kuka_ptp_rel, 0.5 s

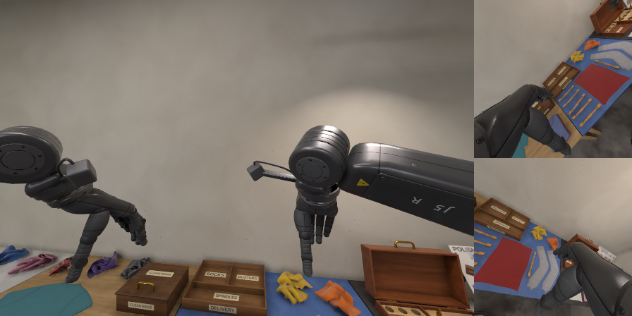R joints 125 11 -80 84 -93 100 -107, 437 27 519, -1 0 -100, 100 0 -1, 96, tips 15 -12 123, 21 106 124, 4 106 125, -13 107 122, -28 104 102. L joints 35 116 12 115 118 -87 27, 272 378 524, 0 0 -100, -100 0 0, 96, tips 15 12 123, 21 -106 124, 4 -106 125, -13 -107 122, -28 -104 102. Torso joints 362. Base. Head 22 -1. Camera 75 35 708, 92 38 1, 38 -92 0

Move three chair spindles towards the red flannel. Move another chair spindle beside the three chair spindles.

R: PTP_REL {A1 0.22, A2 0.31, A3 0.20, A4 0.71, A5 0.19, A6 0.21, A7 0.44}
L: PTP_REL {A1 0.49, A2 0.12, A3 0.07, A4 0.16, A5 0.32, A6 -0.40, A7 0.16}
SET_base({forward 114.6, left 29.3, turn_left 11.77})
